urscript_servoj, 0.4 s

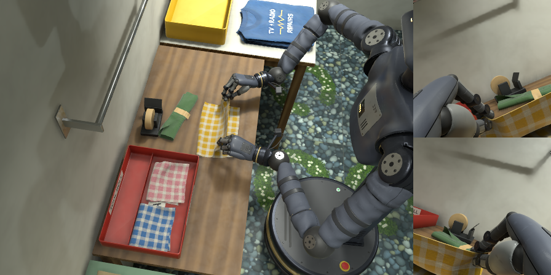R joints 45 64 -94 102 -79 -42 165, 542 -240 855, 64 46 -62, 70 0 71, 0, tips 14 39 126, 24 49 125, 8 51 127, -10 43 56, -22 42 51. L joints 29 24 -74 101 -50 -54 103, 541 -24 857, 67 -34 -66, -71 0 -71, 0, tips 14 -38 125, 24 -47 125, 7 -50 126, -10 -43 56, -22 -42 51. Torso joints 708. Base. Camera 555 765 2099, 3 -54 -84, -99 -11 3
servoj([0.7814, 1.1252, -1.6332, 1.7774, -1.3808, -0.7371, 2.8762]) # right
rq_move(255) # right
set_thumb([0.014, 0.039, 0.126]) # right
set_index([0.024, 0.049, 0.125]) # right
set_middle([0.008, 0.051, 0.127]) # right
set_ring([-0.010, 0.043, 0.056]) # right
set_little([-0.022, 0.042, 0.051]) # right
servoj([0.5068, 0.4217, -1.2877, 1.7628, -0.8779, -0.9401, 1.8032]) # left
rq_move(255) # left
set_thumb([0.014, -0.038, 0.125]) # left
set_index([0.024, -0.047, 0.125]) # left
set_middle([0.007, -0.050, 0.126]) # left
set_ring([-0.010, -0.043, 0.056]) # left
set_little([-0.022, -0.042, 0.051]) # left
set_torso([0.708])
set_base([0.000, 0.000, 0.0000])

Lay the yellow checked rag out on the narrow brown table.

servoj([0.7287, 1.1038, -1.6920, 1.7538, -1.4309, -0.8490, 2.8837]) # right
set_thumb([0.016, 0.057, 0.120]) # right
set_index([0.022, 0.044, 0.124]) # right
set_middle([0.006, 0.043, 0.123]) # right
set_ring([-0.010, 0.044, 0.056]) # right
set_little([-0.021, 0.042, 0.051]) # right
servoj([0.4237, 0.4185, -1.3144, 1.7280, -1.0386, -0.9499, 1.8999]) # left
set_thumb([0.016, -0.054, 0.120]) # left
set_index([0.022, -0.042, 0.123]) # left
set_middle([0.006, -0.042, 0.122]) # left
set_ring([-0.010, -0.044, 0.056]) # left
set_little([-0.021, -0.041, 0.052]) # left
